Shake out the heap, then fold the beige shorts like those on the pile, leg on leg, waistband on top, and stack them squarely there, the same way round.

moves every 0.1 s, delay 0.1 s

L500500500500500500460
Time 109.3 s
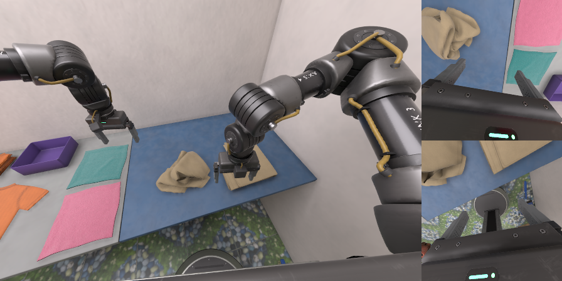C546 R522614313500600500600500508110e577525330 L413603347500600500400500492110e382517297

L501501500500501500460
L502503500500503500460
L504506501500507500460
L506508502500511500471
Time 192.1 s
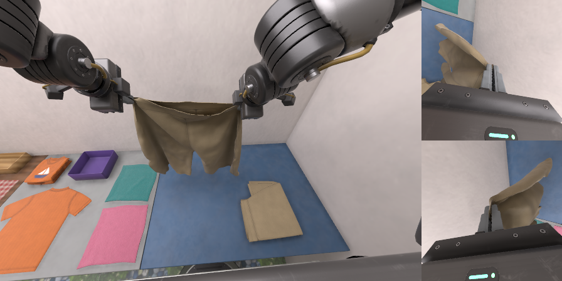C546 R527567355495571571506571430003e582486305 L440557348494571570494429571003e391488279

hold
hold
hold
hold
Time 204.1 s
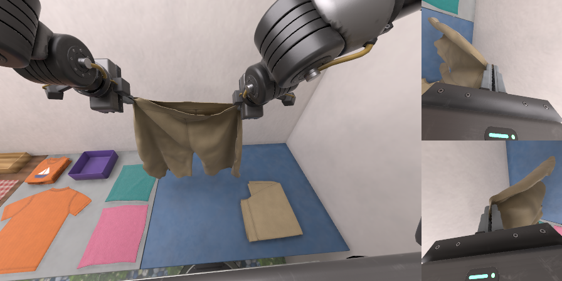C546 R527567355495571571506571430003e582486305 L440557348494571570494429571003e391488279

R501500507 L501499508
R502500513501501500500 L502500516501501500500
R503500518 L503500523
R505500524502501500500 L504501529501501500500
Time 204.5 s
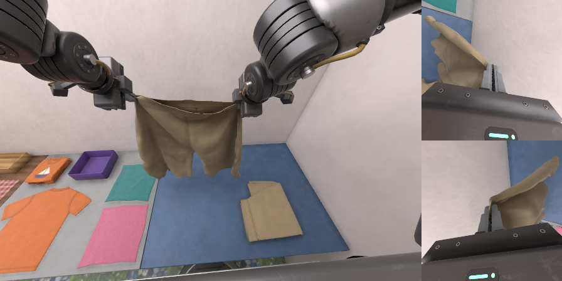C546 R527567358496570571506571430003e582487306 L440557353495571571495429570003e391489281

R505500527 L505500533502501500500
R506501528502501500500 L506501534e508509516
R505501527502501500500 L505501533503501500500e508508515
R504501526502501500500 L505501532e508509515
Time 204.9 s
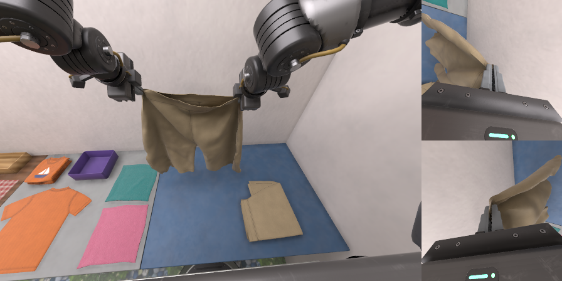C546 R529567368497569572505572431003e585491309 L442558365496570571496428570003e393492287

R504501526502501501500 L504502531503501500500e507510515
R504503525502502500500 L504503530502502500500e508510514
R505503524502502500500 L504503530502502500500
R504503523502501500500 L504503529502501500500
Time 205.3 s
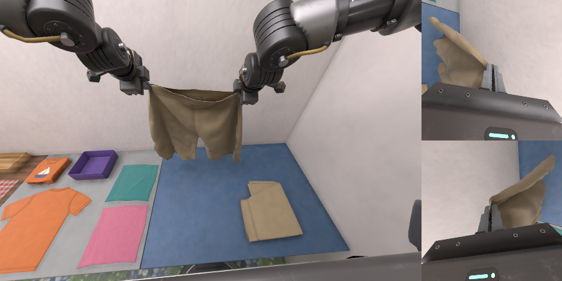C546 R531568379498568573504573432003e586495313 L444559377497568573497427568003e397496293

R504503523502501501500 L504503527502501500500
R504504522502501500500 L504504526502501500500
R504504521503501500500 L504504526503501500500
R504504520503501500500e498507506 L504505525503501500500
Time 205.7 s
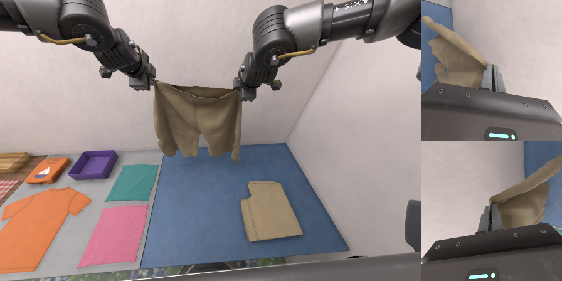C546 R532570388499566575503575434003e585499316 L445560388498567575498425567003e400500298

R504505519e498507505 L503505524
R503505518502501500500 L503505522502502500500
R503505517502501500500 L503505521
R503505517502502500500 L504505520502501500500
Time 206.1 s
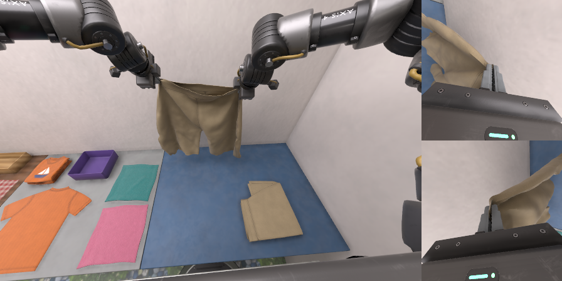C546 R533572395500564576502576436003e585502318 L446563397500565576499424565003e403504303

R503506516502502501500 L504506520502501500500e509508509
R503506515 L503507519503501500500e507508508
R504507514502501500500 L503506518
R504507514502501500500 L503507516502501500500
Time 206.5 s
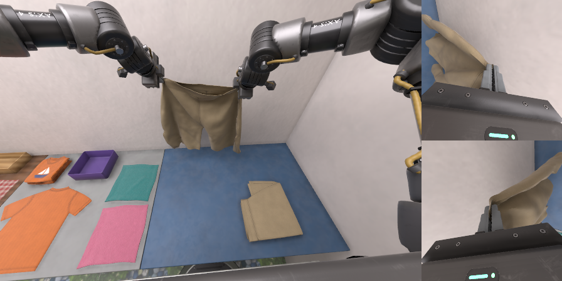C546 R535575402501563578500578437003e584506320 L448565405501563578500422563003e406508306

R503507513502501500500 L502506515502502500500
R503507512502501500500 L502507514
R502507511502501500500 L502507513502501500500
R502507510502501500500 L502507512502501500500
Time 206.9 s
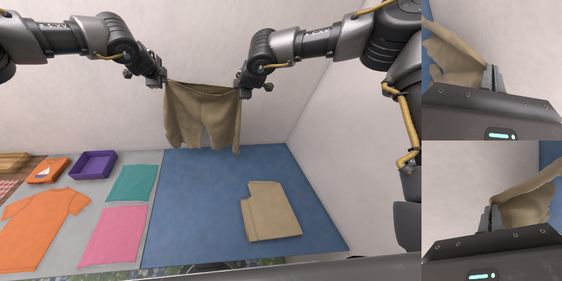C546 R536578407502561579499579439003e583510323 L449568411502562579502421562003e408512309

R503507509502502500500 L502508511503501500500
R503507508502502500500 L502508510
R502507508502501501500 L501508509502501500500
R502508507502501500500 L501507508502502500500
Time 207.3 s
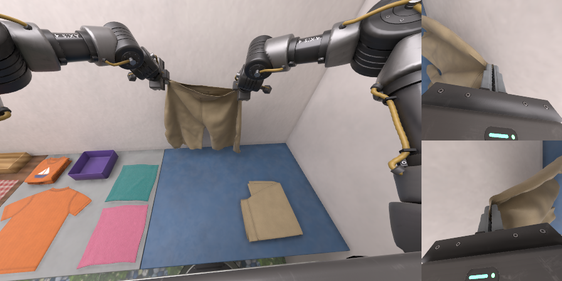C546 R537581411504560580498580440003e581513325 L450572416503560580502420560003e410515312

R502509506502501500500 L501507507
R502508505502501500500 L501508506502501500500
R501508504502501501500 L500509504502501500500
R501509503 L500509504
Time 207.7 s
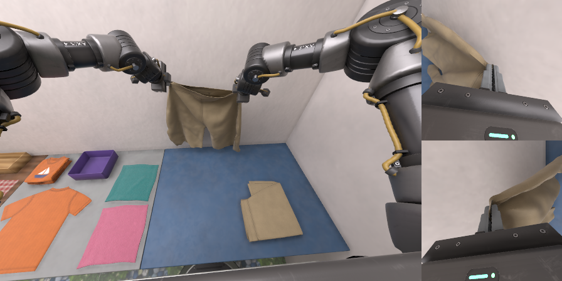C546 R537584413505558581497581442003e581516326 L450575419505558581503419558003e410519314

R501510502e501511505 L501510503
R502512502e504514505 L501512502
R502513502e504515505 L502513502
R502512501e503512504 L502512501
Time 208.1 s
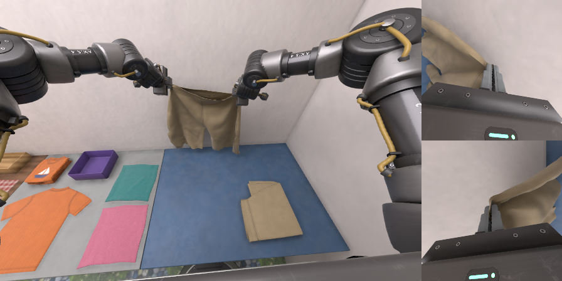C546 R538589415505558582496582443003e581520328 L450579420505557582504418557003e410522315

R502510500e501509504 L501511501
R501507500 L500507500
R500505499 L500505499
R500502499
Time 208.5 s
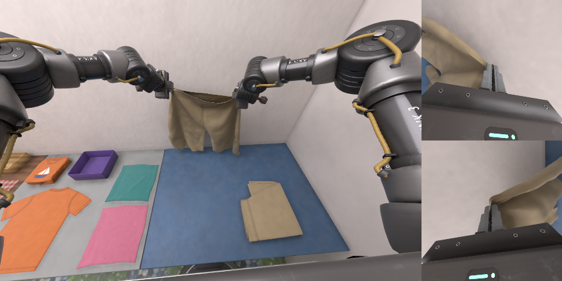C546 R538593415505558582496582443003e582524329 L451584421505557582504418557003e411525316

hold
hold
L500499499
R500501497 L499501497
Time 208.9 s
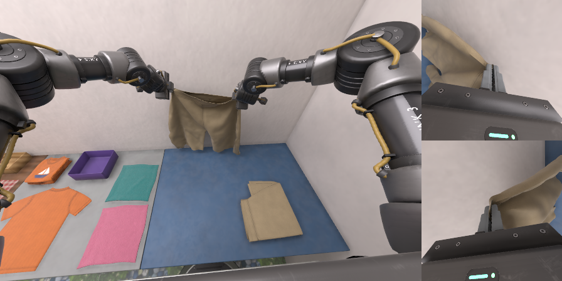C546 R538593415505558582496582443003e582524329 L451584421505557582504418557003e411525316

R499503495 L498503495
R498506491 L497506491e495498498
R497509488 L496509488
R496512485 L495512484
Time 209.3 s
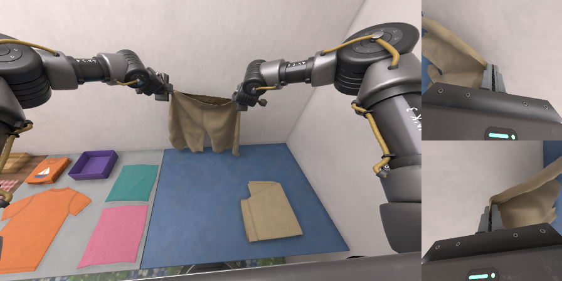C546 R538595413505558582496582443003e582524329 L450586418505557582504418557003e409525316

R495514482 L495514481
R495516481 L495516480
R495517480 L495517480
R497517481 L496517480
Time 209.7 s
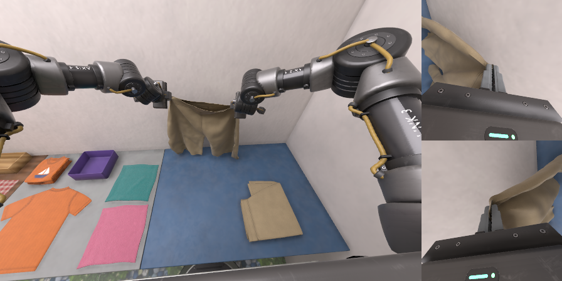C546 R536601406505557582496582443003e582526330 L448592412505557582504418557003e404526314

R497516481 L496517479
R498516481 L497517479e491503497
R497517480499500500500 L497517479499500500500e491504497
R497517480 L497517480e488509497
